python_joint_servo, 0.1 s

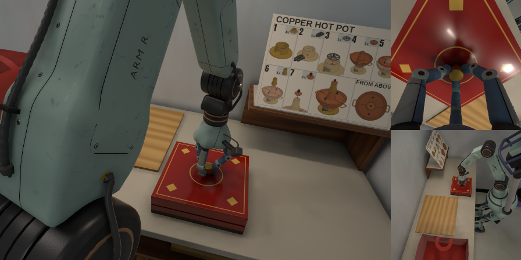R joints 17 15 124 4 32 -126, 345 -115 85, -2 0 -100, -26 97 0, 20, tips 0 -19 146, 17 10 146, -13 8 146. Torso joints 207. Base. Camera -148 -136 528, 83 11 -55, 20 -97 10
arm.servo_j([0.296, 0.269, 2.160, 0.078, 0.563, -2.195])
arm.gripper.move(0.020)
arm.move_thumb(0.000, -0.019, 0.146)
arm.move_index(0.017, 0.010, 0.146)
arm.move_middle(-0.013, 0.008, 0.146)
torso.move(0.207)
base.move(0.000, 0.000, 0.000)

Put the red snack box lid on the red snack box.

arm.servo_j([0.296, 0.281, 2.161, 0.079, 0.551, -2.196])
arm.gripper.move(0.024)
arm.move_thumb(0.000, 0.012, 0.126)
arm.move_index(-0.019, -0.014, 0.113)
arm.move_middle(0.021, -0.012, 0.115)
